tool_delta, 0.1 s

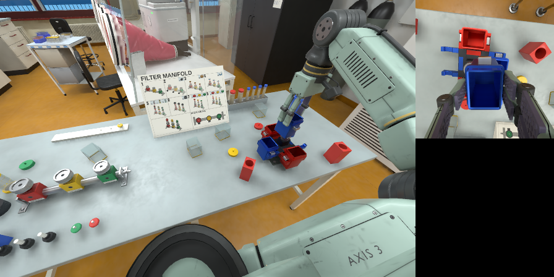R 290 313 409, -1 100 0, -92 -1 -39, 52. Base. Head -17 46. Camera 549, 0 72 70, 100 0 0

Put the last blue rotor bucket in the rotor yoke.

R501444499501499505491 E500500
